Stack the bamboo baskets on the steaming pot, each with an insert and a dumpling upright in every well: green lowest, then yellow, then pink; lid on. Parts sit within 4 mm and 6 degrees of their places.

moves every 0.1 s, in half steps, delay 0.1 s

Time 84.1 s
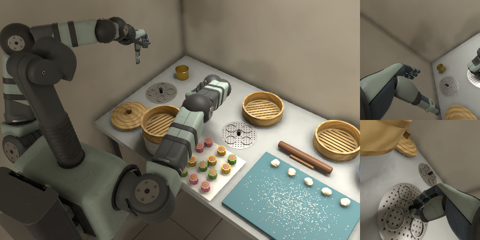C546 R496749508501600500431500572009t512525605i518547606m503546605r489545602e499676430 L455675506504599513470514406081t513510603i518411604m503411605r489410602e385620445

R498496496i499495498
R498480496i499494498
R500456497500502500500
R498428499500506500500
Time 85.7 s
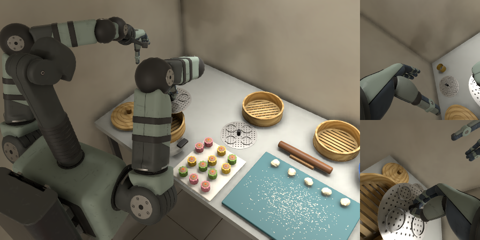C546 R475711484500600501446500584008t512526605i518547606m504546605r489541602e475627408 L454675506504599513470514406081t513510603i518411604m503411605r489410602e385620445

R470522461e496488483
R484514481
hold
hold
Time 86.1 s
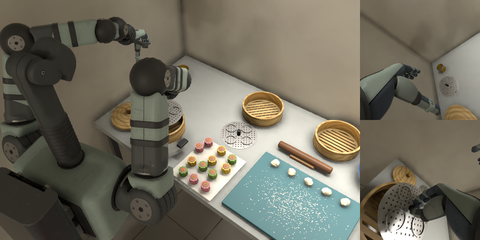C546 R468715475501600500448500586008t512526605i518547606m504546605r489541602e474623403 L455675506504599513470514406081t513510603i518411604m503411605r489410602e385620445

hold
hold
R499502483502508501500e508494488
R496506470504514501500e513488479
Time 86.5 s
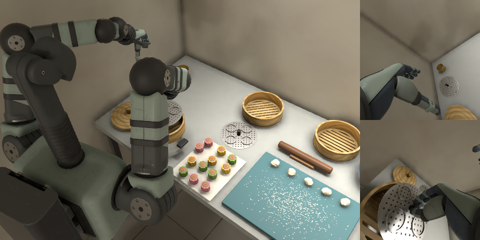C546 R468716475501600500448500585008t512526605i518547606m504546605r489541602e474624403 L455675506504599513470514406081t513510603i518411604m503411605r489410602e385620445

R497510473504512501500t502509498i499494498e509492487
R497512485
R498520493
R498526499
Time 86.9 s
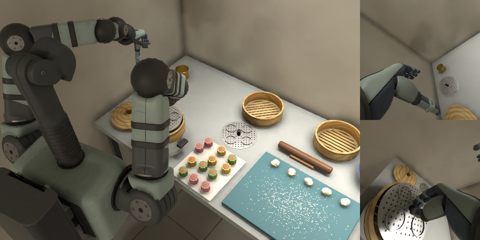C546 R467718471500600502455498589008t513526605i518547606m504546605r489541602e475622400 L455675506504599514470514406081t513510603i518411604m503411605r489410602e385620445

R500532500
R500534497
R500532497
R500524497
